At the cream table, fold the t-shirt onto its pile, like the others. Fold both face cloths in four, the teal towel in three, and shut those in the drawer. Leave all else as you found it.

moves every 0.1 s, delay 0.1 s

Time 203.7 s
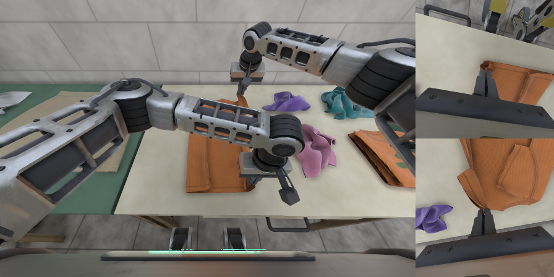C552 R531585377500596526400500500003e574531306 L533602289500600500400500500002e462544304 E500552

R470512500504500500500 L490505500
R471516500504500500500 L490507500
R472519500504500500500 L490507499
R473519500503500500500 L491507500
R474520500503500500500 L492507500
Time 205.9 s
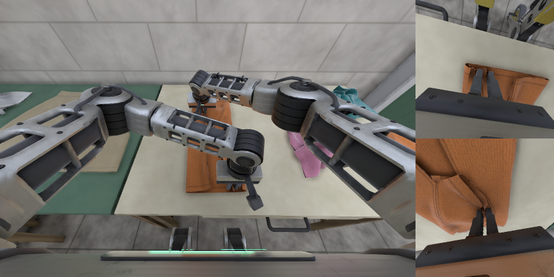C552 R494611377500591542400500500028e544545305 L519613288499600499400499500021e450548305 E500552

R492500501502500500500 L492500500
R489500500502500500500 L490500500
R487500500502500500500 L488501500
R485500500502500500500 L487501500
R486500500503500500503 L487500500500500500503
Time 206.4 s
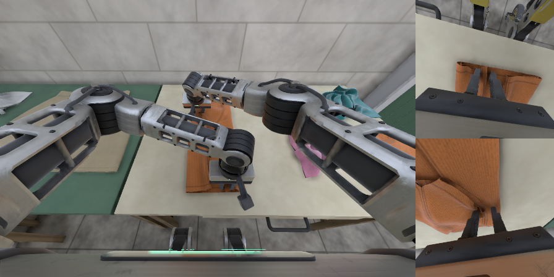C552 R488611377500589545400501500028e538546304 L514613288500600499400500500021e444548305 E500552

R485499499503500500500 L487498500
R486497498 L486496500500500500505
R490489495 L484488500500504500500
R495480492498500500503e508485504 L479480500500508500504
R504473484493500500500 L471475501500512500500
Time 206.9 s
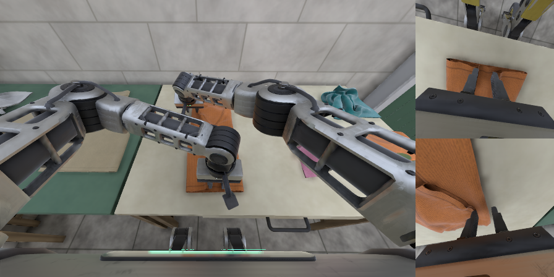C552 R482606375500588547400501500034e535543303 L505608288500600500400500506034e435544305 E500552

R508472477489500500500 L466475500500514500500
R506481483492500500500 L477484500500509500500
L492494500
R501500499
hold
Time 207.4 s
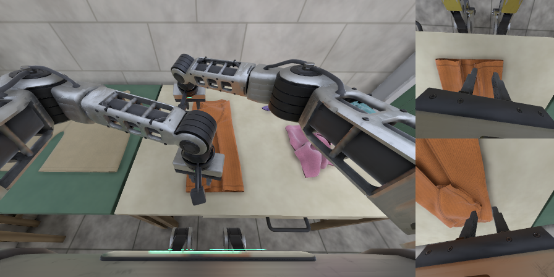C552 R484598369501593538400501499034e542538306 L496601288500600500402500519034e425539304 E500552

hold
R509499496498497500500 L497500500500503500500
R520497491497494499503 L493499500500507500503
R533495485495490499500 L490498499500510500500
R540494480493487499500 L487497499500513500500
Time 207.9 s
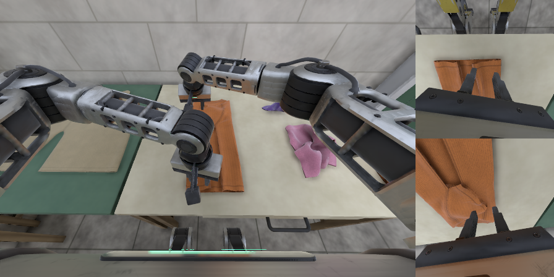C552 R492597365498594534400502491037e553537307 L493600288500600500404500527037e423538303 E500552

R544494478493486498500e553493498 L486497499500514500500
R542495477493485498500e548491495 L487498499500514500500
R539496476492485498500e543493492 L488498499500515500500
R536496476492485498500e538498490 L489498499500515500503
R531496476492485498503e532497490 L490498499500514500500
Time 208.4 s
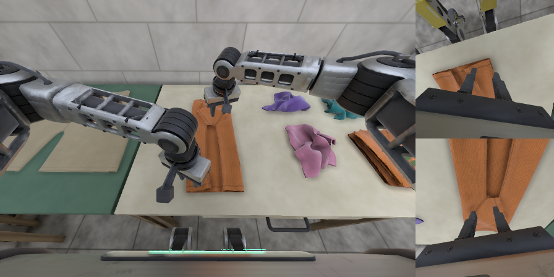C552 R514594353494598520407502464037e578535304 L486599287500600500415500553038e416536301 E500552

R527498475492485497500 L491499500500514501500e493492498
R522499475493485497500 L493499500500514501500e495492499
R517499475493486498500 L496499500500514500500
R512500475495485498500 L497500499500514500500
R509500474498484498500 L498500500500513500500
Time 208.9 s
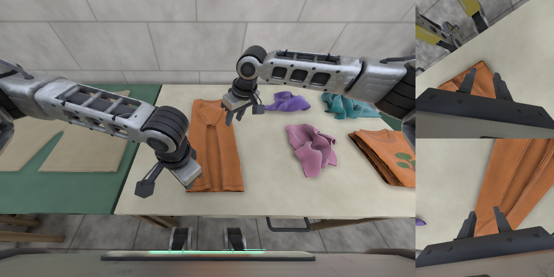C552 R525593339495600507420500440040e590533300 L483598287500600500432500573040e413532300 E500552

R508501472499484498500 L499501500500513500500
R507501472499484499500 L499501500500513500500
R507502471499484499500 L499501500500513500500
R506502471499484498500 L499501500500512500500
R505502470499484498500 L499501501500512500500
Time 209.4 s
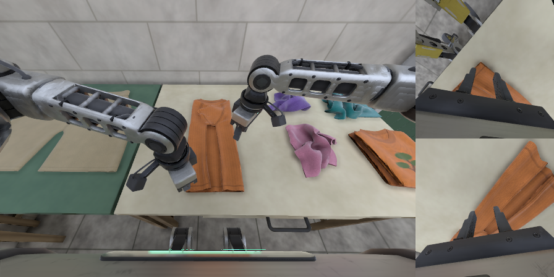C552 R529594324496600504442501418040e598533295 L482598287500600500451500587040e412532300 E500552

R505503470499484499500 L499501501500513500500
R505504470498484499500e510497493 L499501500500513500500
R504504470498484498500 L499502500500513500500
R502504470499484498500 L499503500500513500500
R502505470499484499500 L500503500500513500500
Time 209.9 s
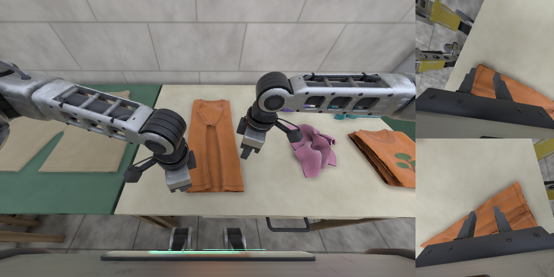C552 R531596307498600501469501405040e602533292 L482600287500600500474500597040e412532299 E500552

R502506471499484499500 L500502500500513500500
R500507472499484498500 L501504501500512500500
R493514472499486499500 L505510501500511500500
R487522473499490500500 L509516501500509500500
R485524479500493500500 L511518501500507500500
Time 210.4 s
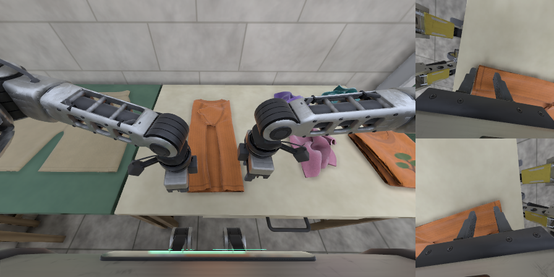C552 R529602292499600500495500400040e601538293 L484604288499600500495500600040e415534301 E500552

R486521485500495500500 L511516501500505500500
R491512492 L507509500
R497504497
hold
hold
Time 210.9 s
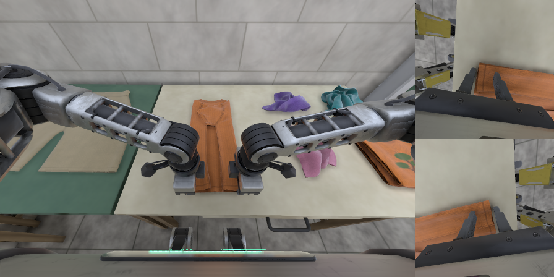C552 R525608288499600500500500400040e596542295 L487608288499600500500500600040e418537302 E500552

R499507503504501500500 L503507501504501499500
R498514505508501499500 L506514501508502499500
R499511503 L505511499
R500503501502500500500
hold
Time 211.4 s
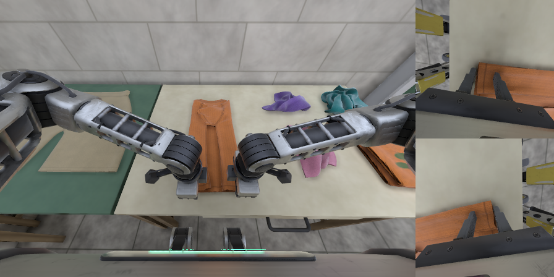C552 R524612289500600507499507400040e595544295 L489612288500600507501493600040e421540302 E500552

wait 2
R500501500 L500501500
R500502500 L500502501
L500503501
R500501500 L500503500
R500502500 L500503500
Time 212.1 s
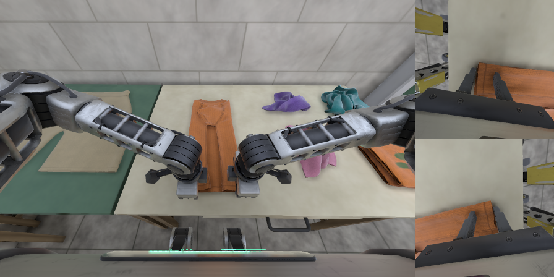C552 R525612289500600507499507400040e595545295 L489613288500600507501493600040e421540302 E500552

R500503500 L500503500
R500503500 L500503500
R500503500 L500503500
R500503500 L500503500
R500503500 L500503500
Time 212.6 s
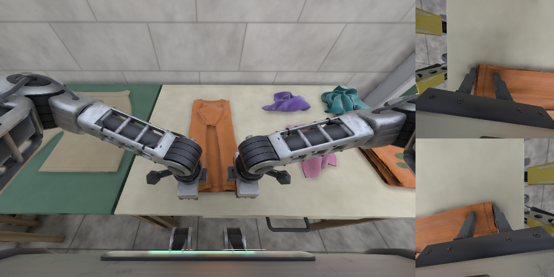C552 R525614289500600507499507400040e595545295 L489614288500600507501493600039e421541302 E500552

R500503501 L500503500500500500500
R500503501500500500493 L500502500500500500495
hold
R500503500 L500503500
hold
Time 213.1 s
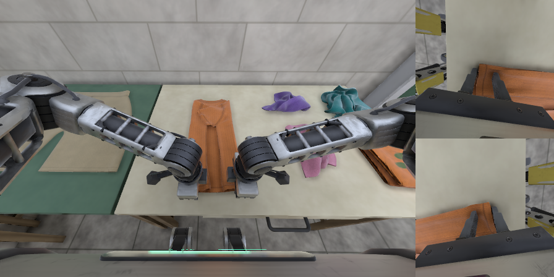C552 R524615289500600507499507400033e595546295 L489614289500600508501492600035e421541302 E500552

R500503500500501500496 L500503499499500500493
hold
R500503500500500500494 L499503499499500500495
hold
R500503499499500500495 L499503498499500500494
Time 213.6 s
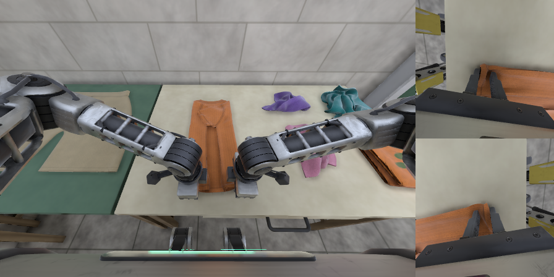C552 R524615290500600508498508400024e595546295 L489614289501600508501492600024e421541302 E500552

hold
R501503499499500500494 L499503498499500500495
hold
R501504498499500499495 L500503499499500501495
hold
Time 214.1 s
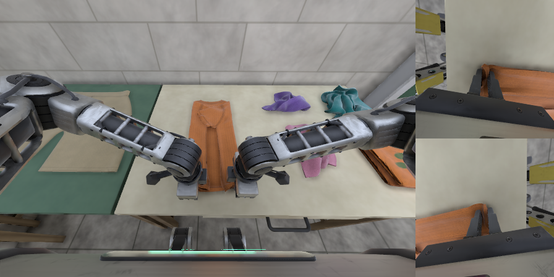C552 R524614290500600508498508400011e595546295 L489614289500600508502492600011e421541302 E500552

R500504498499500500495 L499504499499500500495
R500503498
R501503499 L499503499
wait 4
L499504499
hold
hold
L499503499
hold
hold
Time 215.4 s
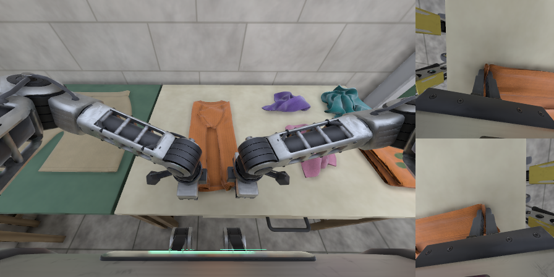C552 R524614289499600508498508400007e595546295 L489614289501600508502492600006e421541302 E500552

hold
L499504499
hold
hold
hold
hold
hold
hold
L499503499
hold
L499504500
hold
hold
hold
L499503499
hold
L499504500
hold
hold
hold
hold
hold
hold
L499503499
hold
L499504500
hold
hold
hold
L499503499
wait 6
L499504500
hold
L499503499
hold
R501504499
hold
R501504499499500499500
hold
hold
R501498504 L499498505
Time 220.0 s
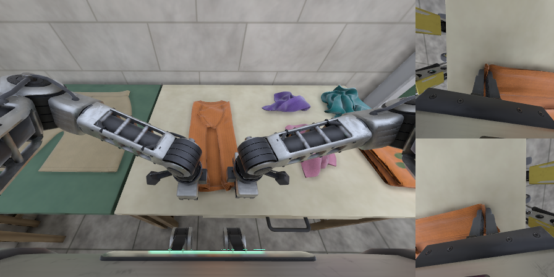C552 R524614289500600508499508400007e595546295 L489614288501600508502492600006e421541302 E500552

R500491510498500500500 L499491511498500501500
R500483518498499500500 L500483518497499501490
R500476522497499500500 L500476523497499500500
R499473524497499500500 L500474525498499500500
R499474525498499499500 L500474525498499500500
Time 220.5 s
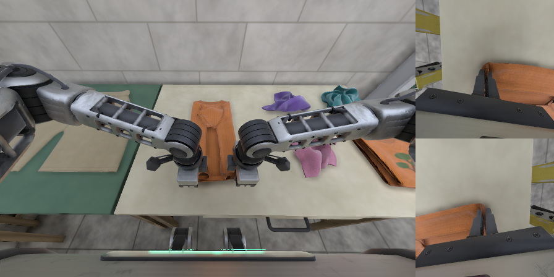C552 R524606297500600504500504400007e596539296 L489606297500600504501496600004e418534302 E500552

R499475525498500499500 L500475525498499500500
R499475525498500500500 L500475526498500500500
R499475525498500500500 L499475526498500500500
R500475526498500500500 L500475526498500500500
R500476526 L500476526
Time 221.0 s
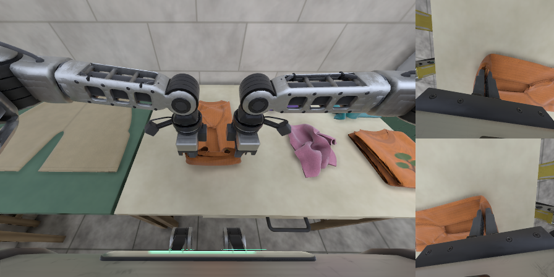C552 R524592311501600500500500400007e594532298 L488592310500600500500500600004e417527302 E500552

R499477527 L500477527e504486501
R499477528500500500500 L499478528
R499478528 L499478529
R500479528e489486505 L500479529
R500479530 L500479530
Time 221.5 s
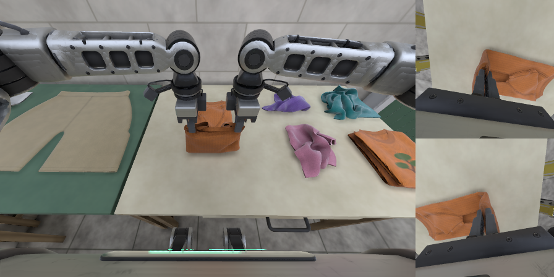C552 R523580326501600499500499400007e590525300 L488580325500600499500501600004e420521303 E500552

R500481531 L499481531
R499484532 L499484532e514491504
R499493532501500500500 L500494532501500500500e514496504
R499504532502500500500 L499504533502500501500e515501504
R500514532503500500500 L499514533503500501500e515506504
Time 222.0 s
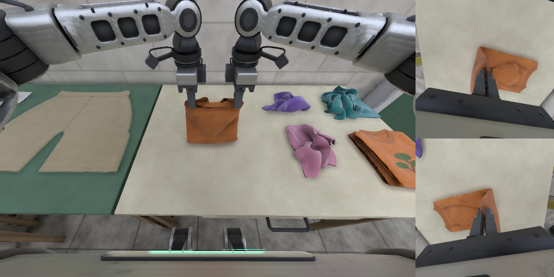C552 R523573343500600500500500400007e582522303 L488573342500600499500501600004e427519305 E500552

R500517533504500500500 L500517533504500500500
R500519531505500500500 L499519532505500500500
R499520530506500500500 L499520530506500500500
R500521529507500500500 L499521529507500500500
R500522528508500500500 L500522529508500500500
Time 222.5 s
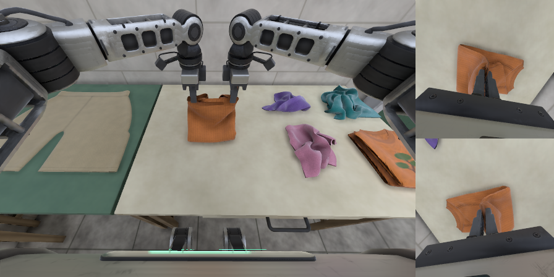C552 R522582360500600508500508400007e574528306 L487582359499600507500493600004e435525307 E500552

R500522528509500500500 L499522528509500500500
R499523528510500500500 L499523527510500500500
R499524527510500500500 L499523527510500500500
R500525526510500500500 L500524527510501500500
R500525525510500500500 L500525526510501500500
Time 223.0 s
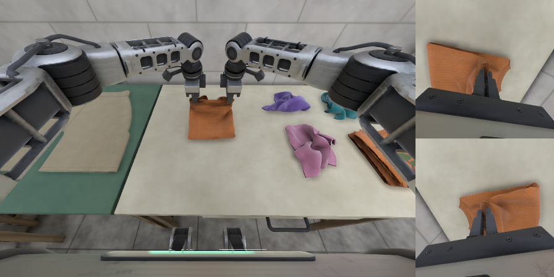C552 R522595374500597524500524403006e568535307 L487595374499597523500477597004e441533307 E500552

R500524526510500500500 L500525526510500500500
R499524525510500500500 L499525526510500500500
R500524524509500500500 L499524525510500500500
R500520520507500500500 L499520520508500500500
R500515514506500500500 L500514514506500500500
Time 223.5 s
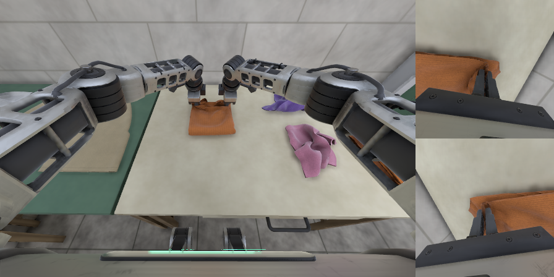C552 R522608388500592539500539408006e559543306 L486608388499592540500460592004e451542306 E500552

R500508507 L500507507
hold
hold
hold
hold
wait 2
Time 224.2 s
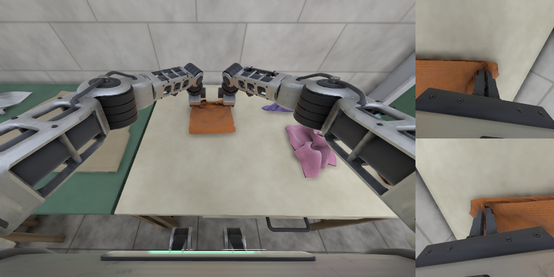C552 R522611390500590543500543410007e558544306 L486611390499590543500457590004e453544305 E500552

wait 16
R500499503501500500506 L500499503502500499510
R499497506503500500520 L500497506503500499522
R499494509504500500500 L500495508504500499500
R499494510505500500500 L501494510505500500500
R500495511507500500500e500496501 L500494512507500500500
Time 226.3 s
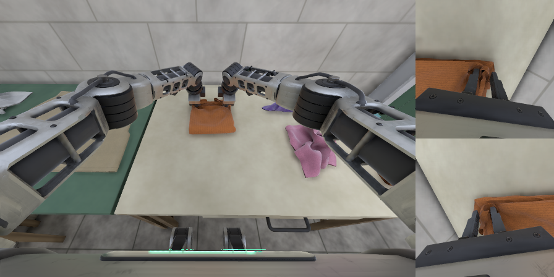C552 R522609393500588547500547412027e557544306 L486609393500588547500453588026e452543305 E500552

R501496512509500500500 L501496512508500500500
R501496512509500500500 L500497512509500500500
R500498512509500500500 L500498511509500500500e498499500
R500498512510500500500 L500498511510500500500e498498501
R500495511509500500506 L500495511509500500506
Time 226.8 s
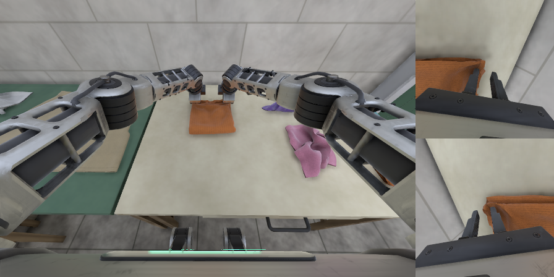C552 R522607399500580560500560420027e557544306 L486607399500580560500440580026e452543305 E500552

R500488507 L501488507
R500479502499500500508 L500480502499500499508
R500475493491500500500 L499475493491500500500
R499476486486500500500 L499476486486500500500
R499485489489500500500 L500485489489500500500
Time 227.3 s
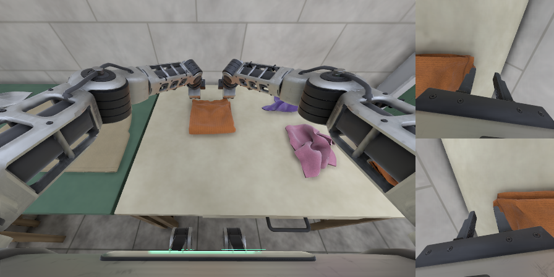C552 R522598400500581558500558419040e559538307 L486598400500581558500442581040e450537307 E500552

R500495495 L500495496
hold
hold
R500500491498500500500 L500500491498500500500
R501500481495500500504 L499501481494500500504
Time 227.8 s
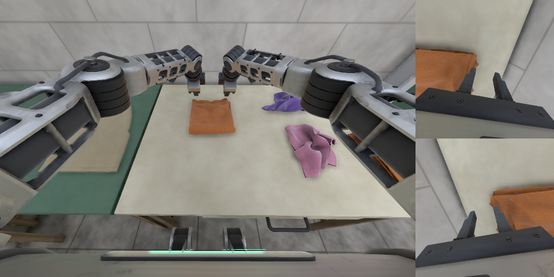C552 R522596397500585553500553415040e560537307 L486596397500585553499448585040e449536307 E500552

R502500470491500500500 L498501470491500500500
R501500463488500500505e523491497 L499501463488500500503
R501500460487500500500e521490498 L499500460487500500500e479490499
R502501460487500500500 L500500460487500500500e482488499
R501501461487500500500 L499501460487500500500e485493500
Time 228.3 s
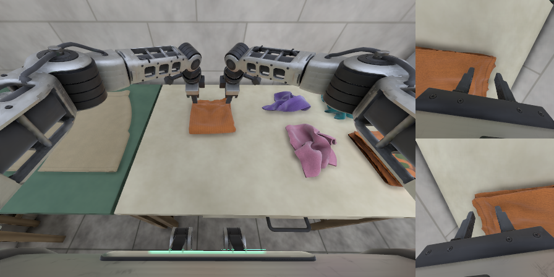C552 R523596379500593536500536407046e571533306 L486596380500593536500464593046e437531307 E500552

R500501462487500500505 L500502461487500500505e487496499
R500502464487500501500 L500502462488500500500
R500504465489500501503 L500504462489500500503
R499511466491500500500 L501511463490500500500
R498516469492500500500 L501516465492500500500
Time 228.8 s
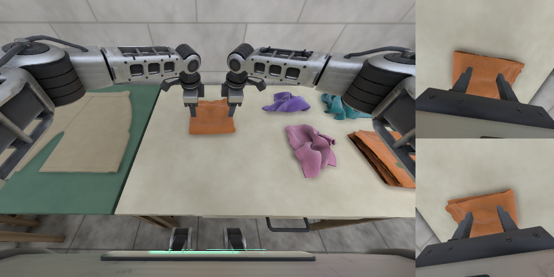C552 R523597360500599516500516401054e578534305 L486597359500599515500485599054e430531306 E500552

R499517475494500500500 L501516472494500500500
R499513482496500500500 L500513480496500501500
R500507491 L500508490
R500502498499500500500 L500503497499500500500
hold
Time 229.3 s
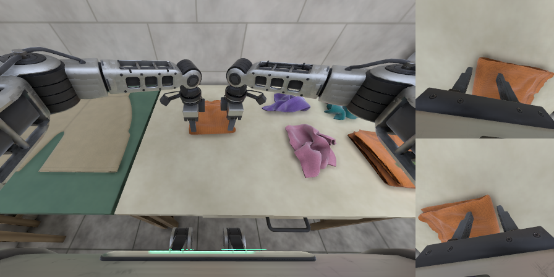C552 R522604350500600508500508400054e580537304 L486604348499600508500492600054e427533305 E500552

hold
R500507498501500500494 L501507499500499500493
R500514497501499500486 L501514498501499500486
R500518497502499499500 L502518498502499500500
R500516497502499499500 L501516498502499499500
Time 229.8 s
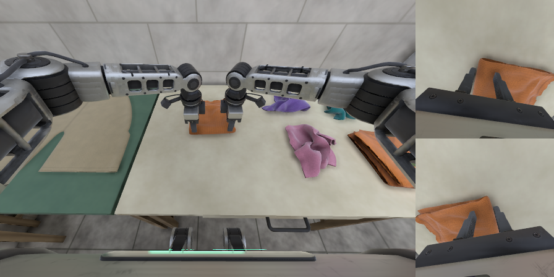C552 R522608349500600509501509400040e580539303 L486608347500600508499492600040e428536305 E500552

R499510498501499500500 L501510498
L500503500501499500500
R500500500
hold
hold
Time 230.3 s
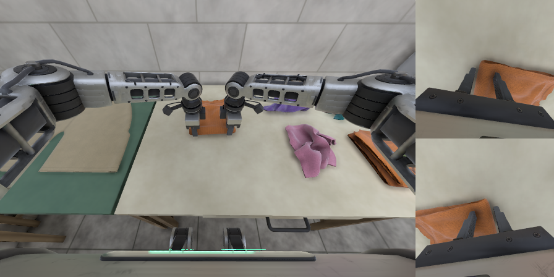C552 R522611348500599510502510401040e580540303 L487611347500599510497490599040e428537305 E500552

R501503501 L500503500e500497500
R502506502e500499500 L500505500
L500504500
hold
hold
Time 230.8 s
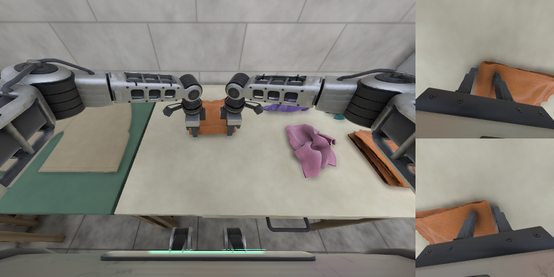C552 R523612349500599510502510401040e580540303 L487612347500599510497490599040e428537305 E500552

hold
R500501500
R500502500 L500502501
R500503500 L500503501
R500503500 L500503500
R500503500 L500502500
R500504501 L500503500
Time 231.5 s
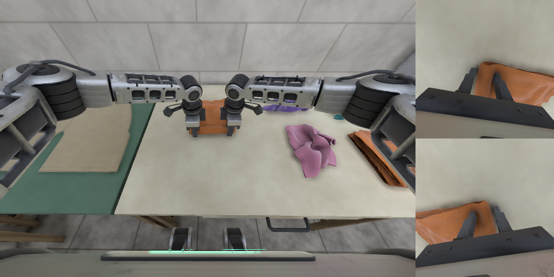C552 R523613349500599510502510401040e580541303 L487613347500599510497490599040e428537305 E500552

R500505501
L500503500
hold
R501503500 L500503500
R501504500 L500503500
L500504500
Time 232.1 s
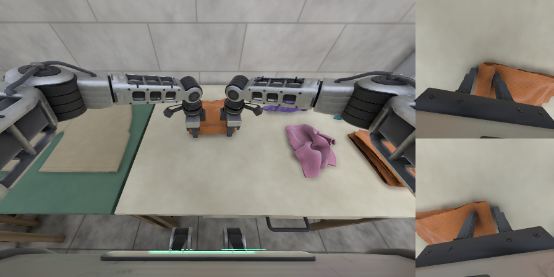C552 R523614349500599511502511401040e580541303 L487614347500599511497489599040e428538305 E500552

R500504500499500500493 L500504500499500500493
hold
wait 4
R501505499499500500500 L499505499
hold
R501504498499500500490 L500504499499500500490
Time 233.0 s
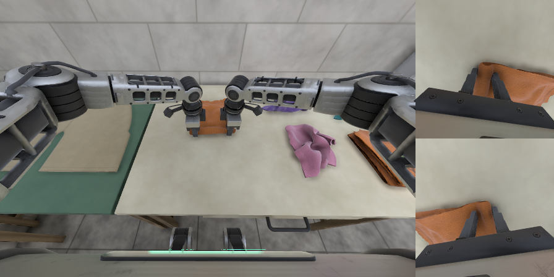C552 R523614350500599511502511401034e580541303 L487614348500599511497489599034e428538305 E500552

R500504499499500500490 L500505499499500500490
hold
R500505498 L499505498
R501505498498500500494 L499505498498500500494
hold
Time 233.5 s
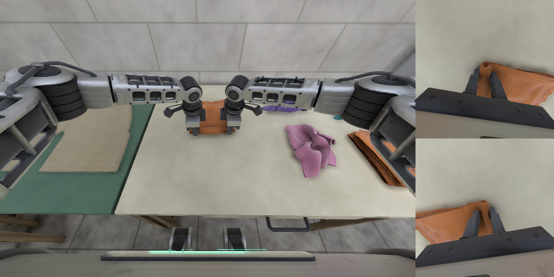C552 R523614350500599511502511401020e580541303 L487614348501599511497489599020e428538305 E500552

hold
hold
R500505498499500500490 L499505498499500501490
R500505498499500500490 L499505498499500501490
R501505499499500500493 L499505499499500500495
R501505499499500500493
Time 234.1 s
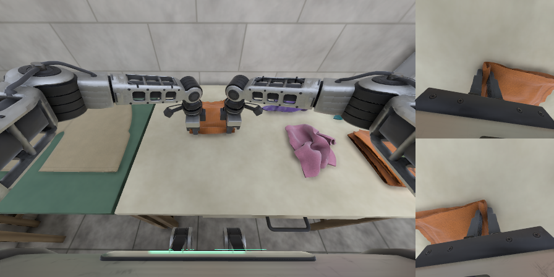C552 R522614349500599511502511401010e580541303 L487614348500599512497488599012e428538305 E500552

hold
R501505500
R501504500499500499495 L499505499499500501495
hold
hold
